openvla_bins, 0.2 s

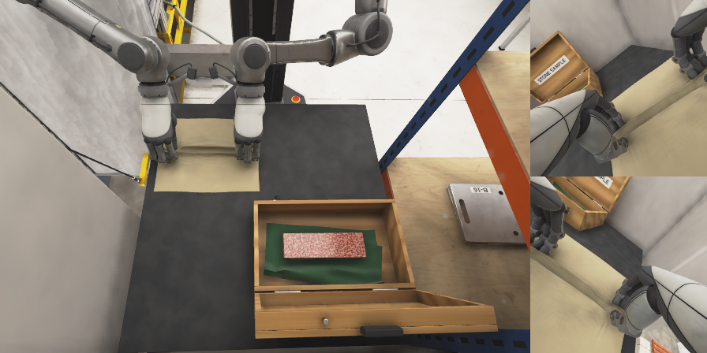R -239 -70 764, -3 48 88, 2 88 -48, 12, tips 17 41 130, 24 66 133, 6 71 134, -11 71 131. L -54 -71 770, -4 48 88, -1 -88 48, 20, tips 16 -35 132, 24 -70 134, 6 -72 134, -11 -70 131. Base. Camera 1473, 3 -45 -89

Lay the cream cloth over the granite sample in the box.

128 130 127 128 128 128 18 128 129 128 128 126 128 128 125 128 128 126 128 128 129 127 127 128 127 38 128 125 128 128 130 128 128 130 128 128 129 128 128 128 128
